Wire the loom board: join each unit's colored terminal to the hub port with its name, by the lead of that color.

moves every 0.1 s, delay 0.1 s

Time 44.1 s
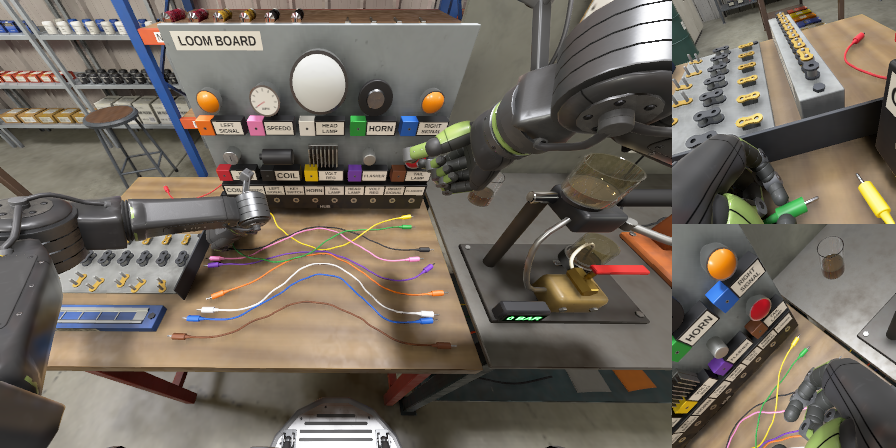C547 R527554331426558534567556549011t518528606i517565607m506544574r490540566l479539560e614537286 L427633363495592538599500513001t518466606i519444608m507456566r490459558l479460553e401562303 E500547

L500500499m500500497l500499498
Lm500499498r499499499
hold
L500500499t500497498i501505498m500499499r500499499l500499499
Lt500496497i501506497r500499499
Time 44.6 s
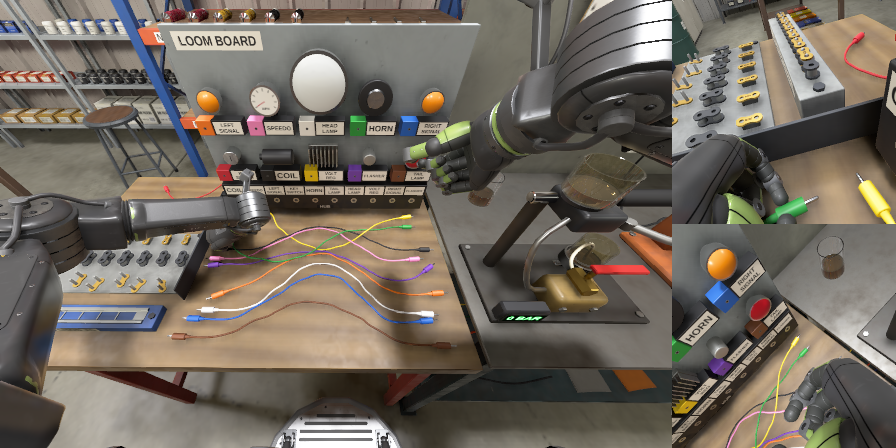C547 R527554331426558534567556549011t518528606i517565607m506544574r490540566l479539560e614537286 L427633363495592538599500513002t518466606i519444608m507456564r490458557l478459552e401562303 E500547

Lt500495497m500500499
Lm500500499r500499499
hold
hold
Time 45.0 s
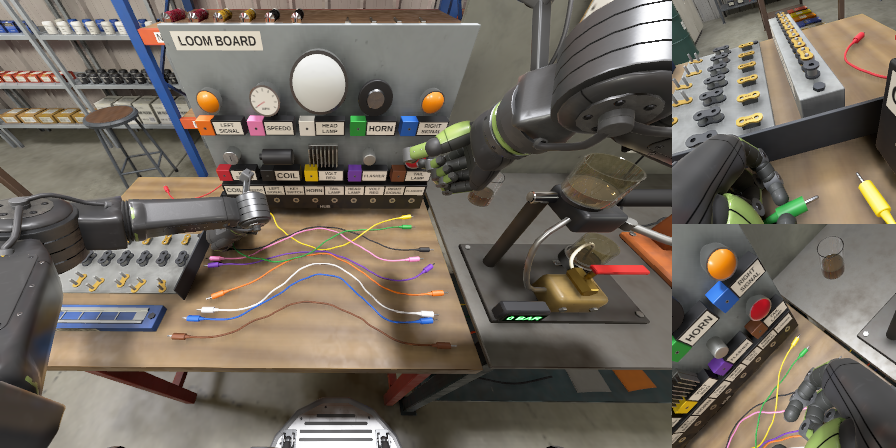C547 R527554331426558534567556549011t518528606i517565607m506544574r490540566l479539560e614537286 L427634363495592538599500513002t518466606i519443608m507455563r490457556l478458551e401562303 E500547

L500493498
L501487496
L505488490t500496497
L507494485501499500500t499498498i500504498
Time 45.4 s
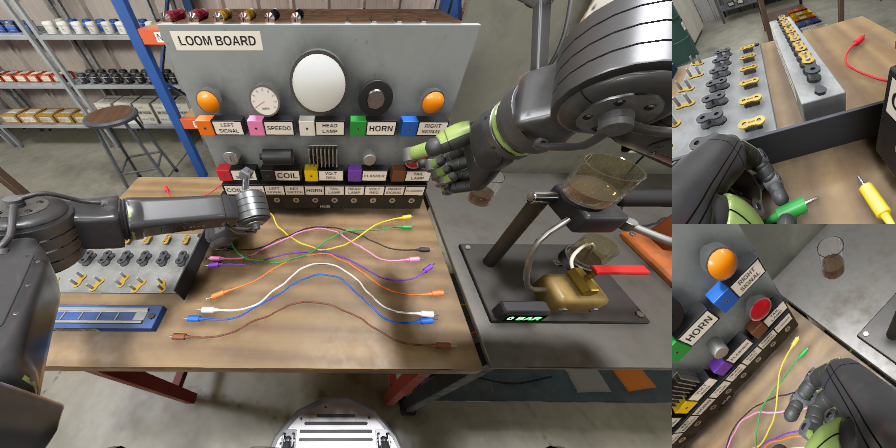C547 R527554331426558534567556549011t518528606i517565607m506544574r490540566l479539560e614537286 L428630362496592538599500513002t518466606i519444608m507455563r490457556l478458551e400560302 E500547

L506502487t499499499i500503499m500500502r500500501l501501501
L503508492m500501503r500501502l501501502
L501507497r500501503
L500502499m500500502l500500502
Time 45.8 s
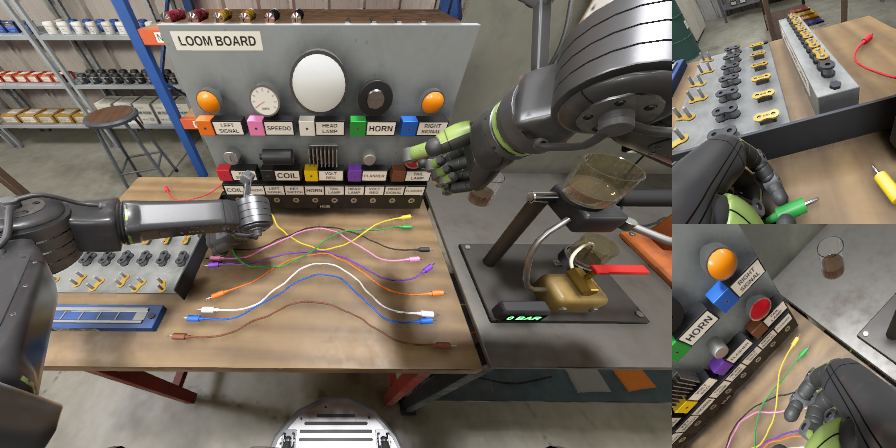C547 R527554331426558534567556549011t518528606i517565607m506544574r490540566l479539560e614537286 L430632357495592539599499513002t517466606i519443608m507456565r490458557l479459552e400562303 E500547

hold
hold
hold
hold
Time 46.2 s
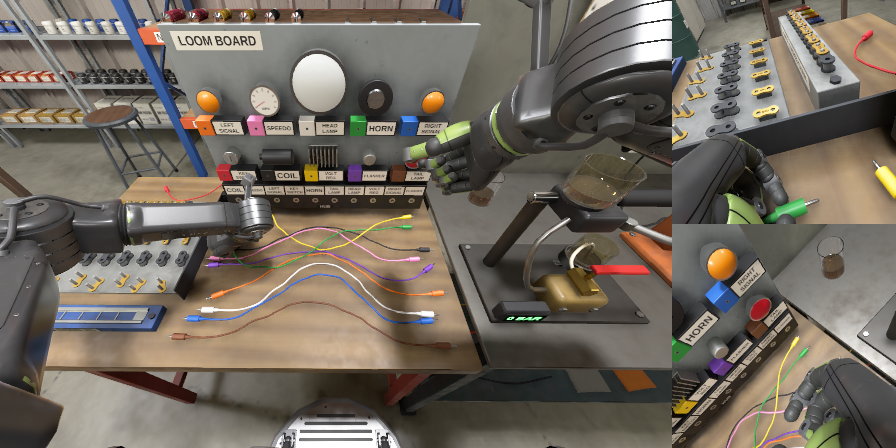C547 R527554331426558534567556549011t518528606i517565607m506544574r490540566l479539560e614537286 L430633357495592539599499513002t517466606i519443608m507456566r490458559l478459554e400562302 E500547

hold
L500498500
hold
hold
hold
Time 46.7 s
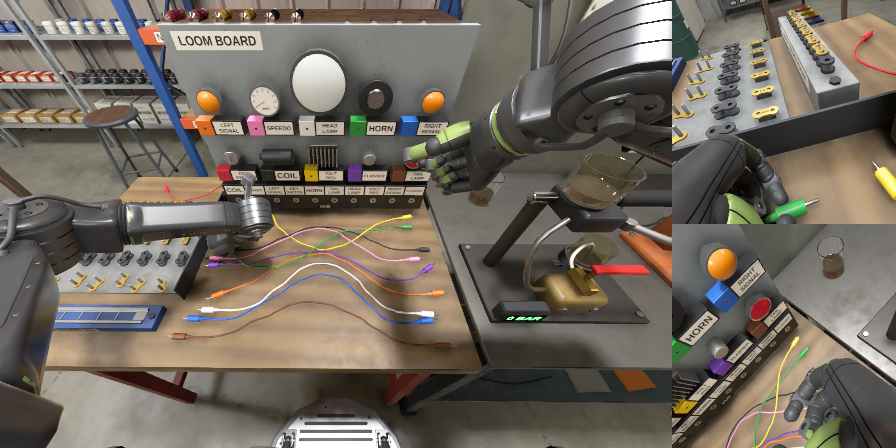C547 R527554331426558534567556549011t518528606i517565607m506544574r490540566l479539560e614537286 L430632358495592539599499513002t517466606i519443608m507456566r490458559l478459554e400562302 E500547

L499500499
L499503499
L500505499
L500505499
L500499499t501498498i501504498
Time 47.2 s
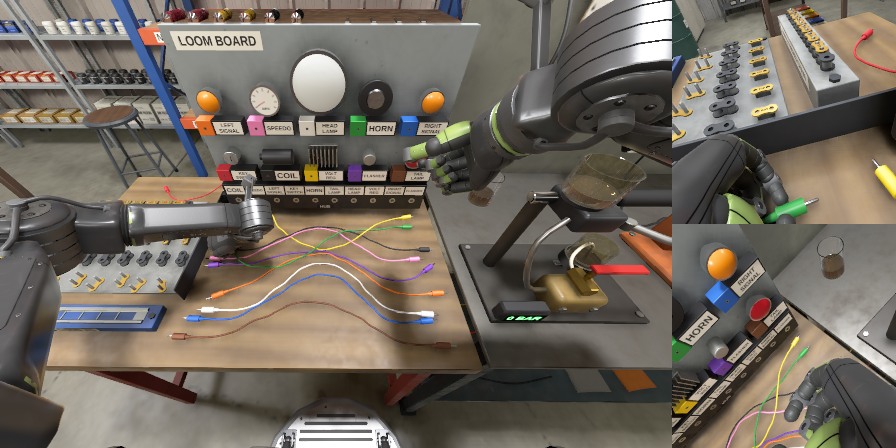C547 R527554331426558534567556549011t518528606i517565607m506544574r490540566l479539560e614537286 L430634358495592539599500513002t517466606i519443608m507456566r490458559l478459554e400562303 E500547

Lm500500499r500500499l500500499
hold
Lt500498499m500500498r500499498
Li500505498
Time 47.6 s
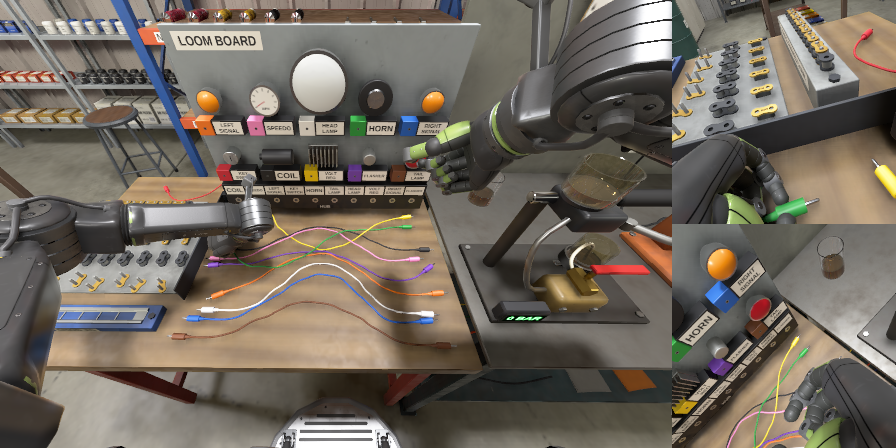C547 R527554331426558534567556549011t518528606i517565607m506544574r490540566l479539560e614537286 L430633358495592539599499513001t518466606i519443608m507456565r490458558l478459553e400562303 E500547

hold
hold
Li501503498l500500499
Lt500499500i500501500l500500499
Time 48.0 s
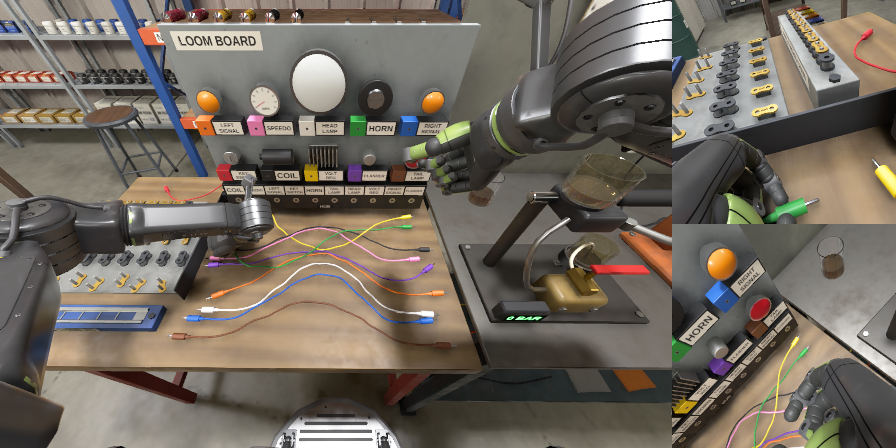C547 R527554331426558534567556549011t518528606i517565607m506544574r490540566l479539560e614537286 L430633358495592539599499513001t518466606i518444609m507456564r490457557l478459552e400562303 E500547

Lt500502500i500498500l500500501
Lt500504500i499496500l500500501
Lt500505501i499495500
Lt500502500i499495500m500500502r500501502l501500501
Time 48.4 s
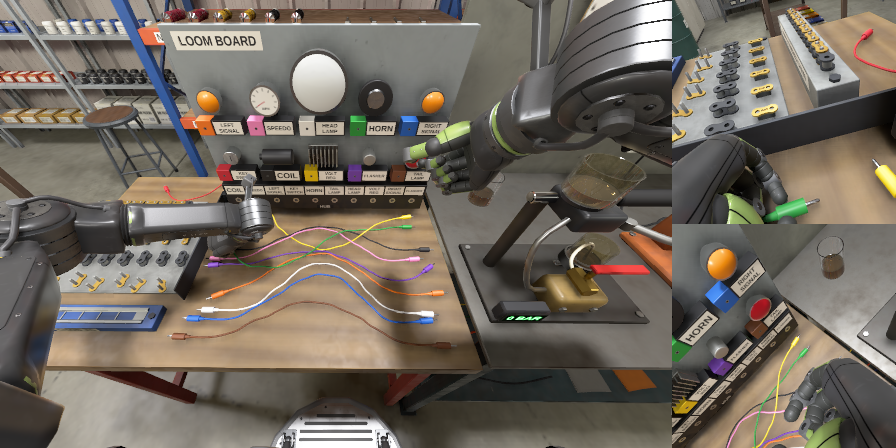C547 R527554331426558534567556549011t518528606i517565607m506544574r490540566l479539560e614537286 L430633358495592539599499513008t518471607i518439609m507456564r490457557l478459553e400562302 E500547

Lt500499500m500501503
Ll500500502
Lm500500502r500500501l500501501
Lr500500501
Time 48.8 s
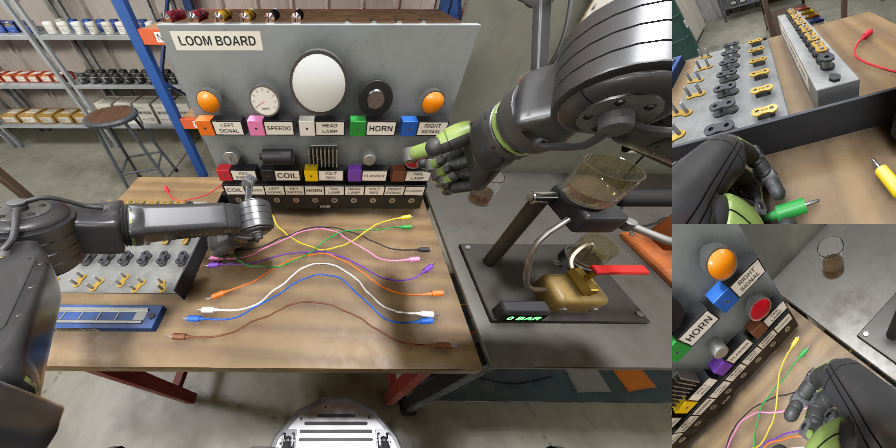C547 R527554331426558534567556549011t518528606i517565607m506544574r490540566l479539560e614537286 L430633358495592539599499513007t518469607i518437609m507457567r490458559l478459554e400562303 E500547

L500500499
hold
hold
Lt500498500i501503499m500500506r500501506l501501505
Lt500495500i501506499m500500507
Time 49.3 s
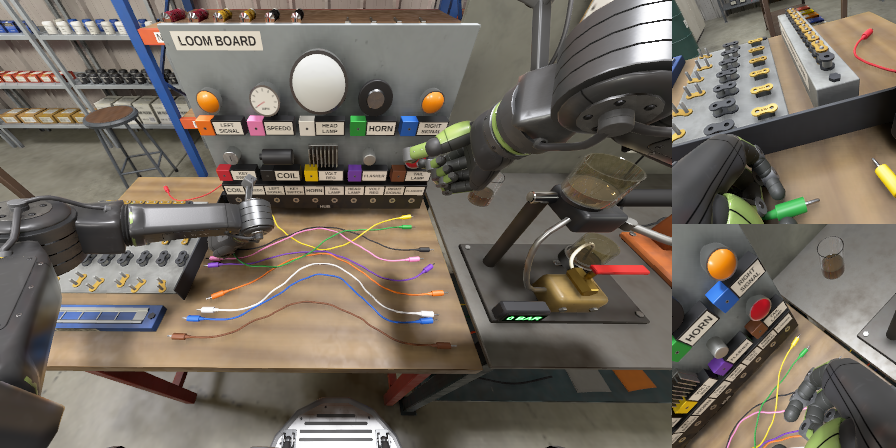C547 R527554331426558534567556549011t518528606i517565607m506544574r490540566l479539560e614537286 L430633358495592539599500513007t518469607i518437609m507456568r490458560l478460555e400562303 E500547

hold
Li500505500
Lt500502499i500501499
Lt500500498i501502498m500500499r500500499l500500499
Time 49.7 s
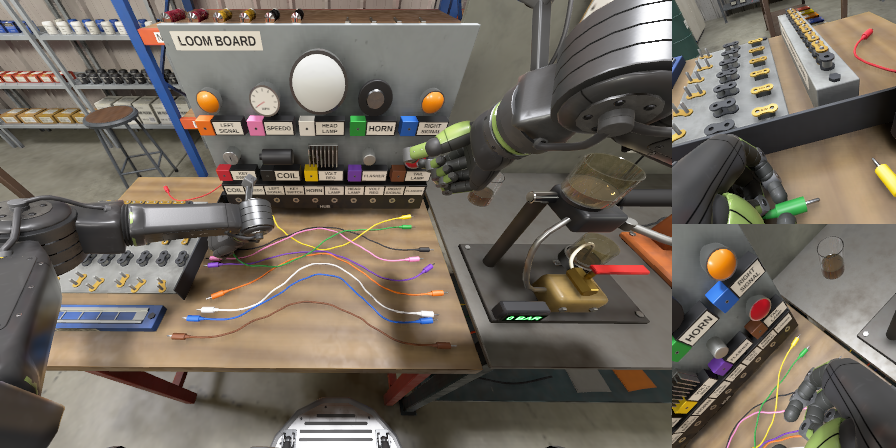C547 R527554331426558534567556549011t518528606i517565607m506544574r490540566l479539560e614537286 L430633358495592539599500513001t518465607i518442608m507456574r490459566l479461559e400562303 E500547

Lt500497497i501504497m500500497r500500497l500500497
Lt501495497l501500497
Lt500495498i500505498m500500497r500500497
Lt500495498m500500497r500500497l501499497
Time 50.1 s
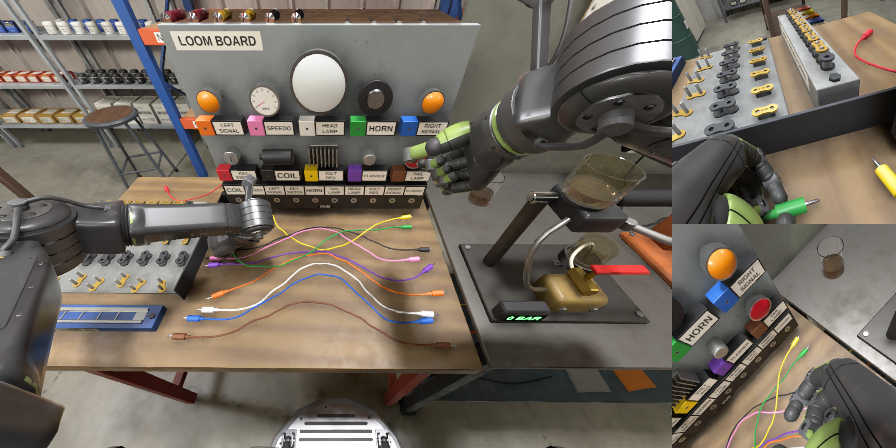C547 R527554331426558534567556549011t518528606i517565607m506544574r490540566l479539560e614537286 L430633358495592539599500513001t518465605i519443607m507456572r490459563l479461557e401562303 E500547

Lm500500497
Lt500496499i501504499m500500497r499500497l500500498
Lm500500497r499500497l500500498
Lm500500497
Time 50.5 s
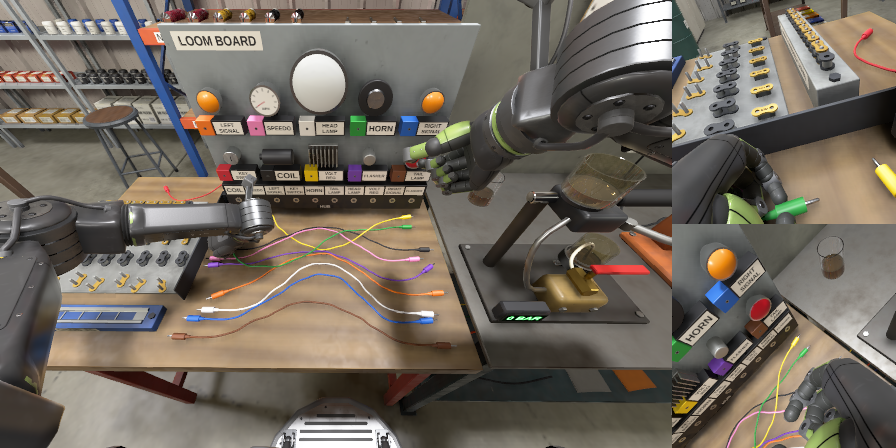C547 R527554331426558534567556549011t518528606i517565607m506544574r490540566l479539560e614537286 L430634358495592539599500513001t518465606i519443608m507456568r490459560l479461554e401562303 E500547

Lm500500497r500499498l500499498
Lm500500497
hold
Lm500499499r500499499l500499499
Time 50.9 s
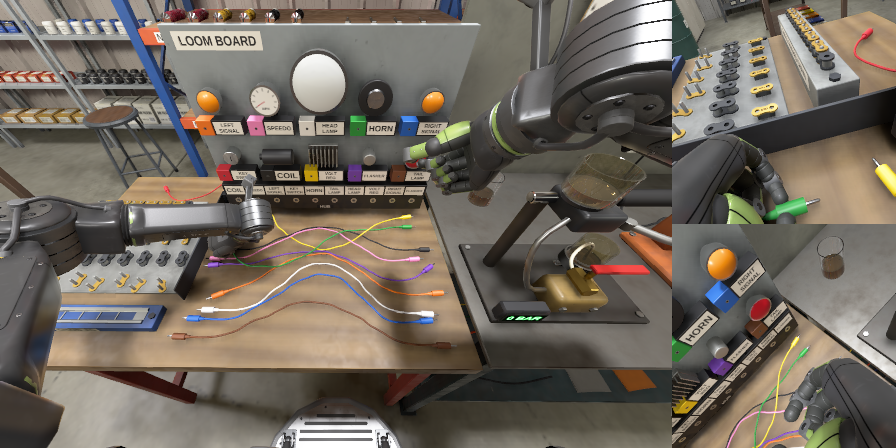C547 R527554331426558534567556549011t518528606i517565607m506544574r490540566l479539560e614537286 L430634358495592539599499513001t518465606i519443608m507456564r490459557l479460552e400562303 E500547

hold
L500497499t501494497i501506497l500499500
L500490499t501491495i501509495
L502482498r500499500
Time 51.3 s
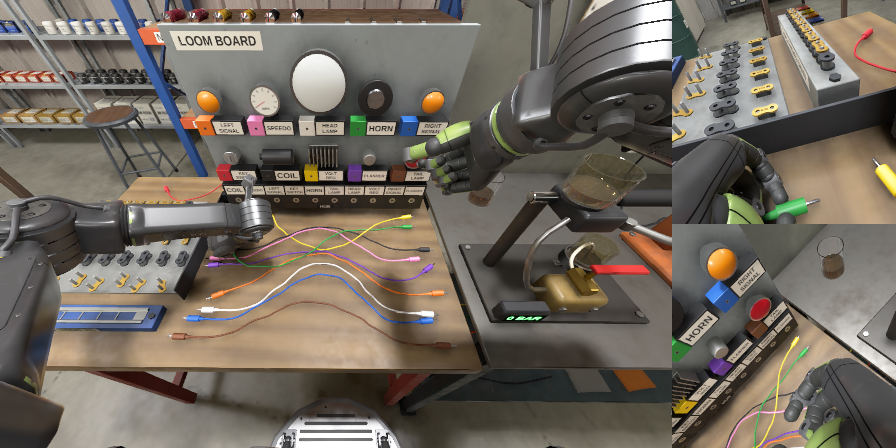C547 R527554331426558534567556549011t518528606i517565607m506544574r490540566l479539560e614537286 L430632357495592539599499513001t518465606i519443608m506455563r490458557l478458551e400561302 E500547

L508474497t500494497i501506497m500500499r500499499
L516470497502500497500
L527470497504501492500
L535474497506501488500t501494497
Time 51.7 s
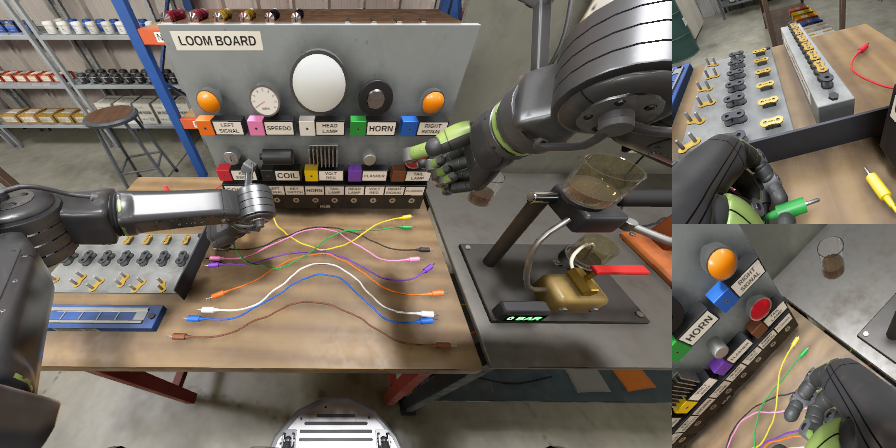C547 R527554331426558534567556549011t518528606i517565607m506544574r490540566l479539560e614537286 L439619357503590543599491512001t518465606i518443608m507455563r490457556l478458551e400557303 E500547

L542481497507500486500
L547489497507500486500
L549497498506501487500
L548501500506501487500
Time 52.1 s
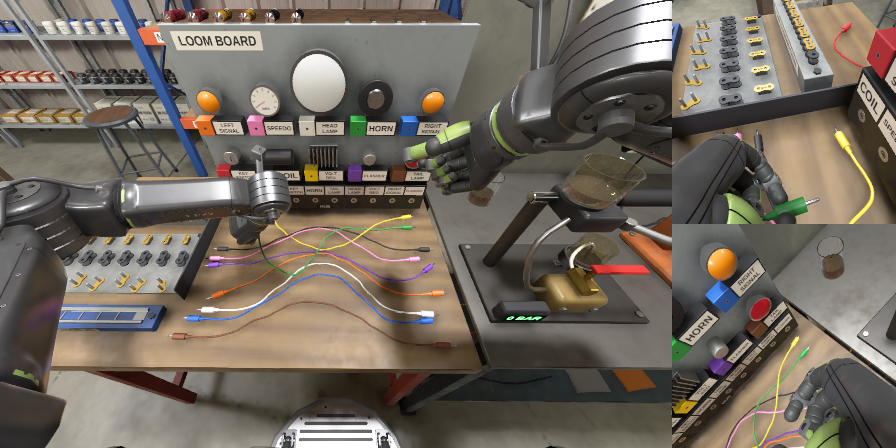C547 R527554331426558534567556549011t518528606i517565607m506544574r490540566l479539560e614537286 L458615356518584550596473511001t518465606i519443608m507455563r490457556l478458551e406558306 E500547

L548506501507501486500
L546510505507501485500
L541514511507501484500t500493497i501507496l500500499
L534514517508501484500t501491496i502508495
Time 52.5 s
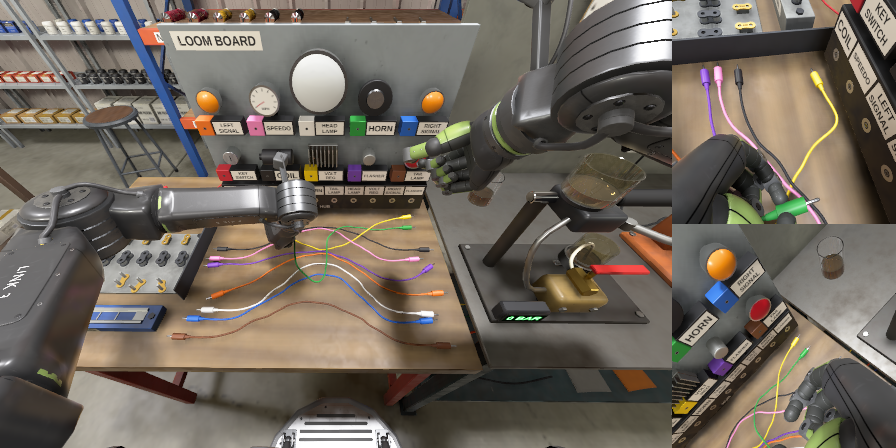C547 R527554331426558534567556549011t518528606i517565607m506544574r490540566l479539560e614537286 L478619359536573558588452506001t518465606i519443608m507455563r490457556l478458551e414564310 E500547

L524514523508501485500t501490495i502510494
L514512526507501488500t501488494i502511493
L506508526504501492500t501487493i502513492
L502504524502500496500t501485492i503514491
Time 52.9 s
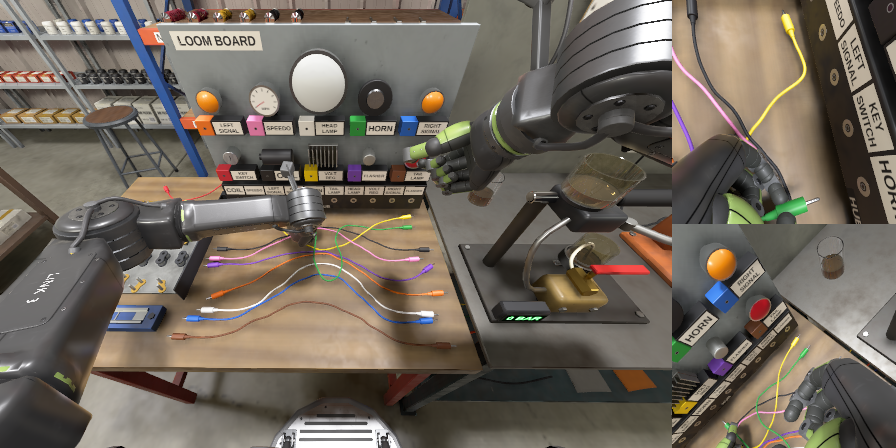C547 R527554331426558534567556549011t518528606i517565607m506544574r490540566l479539560e614537286 L487624370549560563578437500001t518465606i519443608m507455563r490457556l478458550e417570310 E500547

L500502519501500498500
L499500513t502489494i501511493
L498499506t501491495i501510494
L499498501501500500500t501494497i499507496
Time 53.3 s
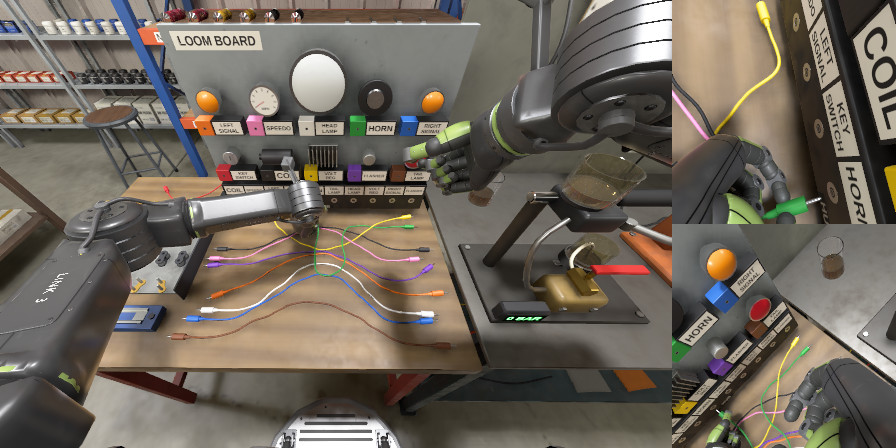C547 R527554331426558534567556549011t518528606i517565607m506544574r490540566l479539560e614537286 L487625377550559564577436500001t518465606i522444608m507455563r490457556l478458550e419570310 E500547

hold
Li501506496
hold
hold
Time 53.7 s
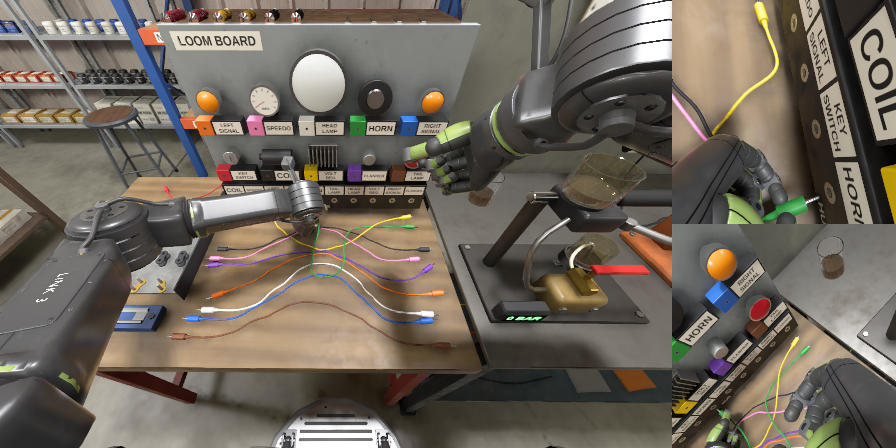C547 R527554331426558534567556549011t518528606i517565607m506544574r490540566l479539560e614537286 L487625377550559564577436499001t518465606i519443608m507455563r490457556l478458550e419570310 E500547

hold
L499499499
hold
L499498500
L498497500
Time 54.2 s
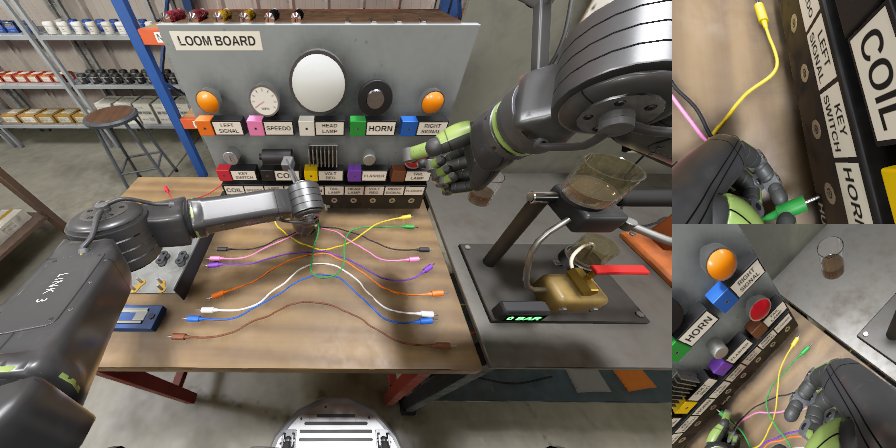C547 R527554331426558534567556549011t518528606i517565607m506544574r490540566l479539560e614537286 L487625377550559564577436499001t518465606i519443608m507455563r490457556l478458550e419570310 E500547

L498496501
L498496501
L499496502
L499497503
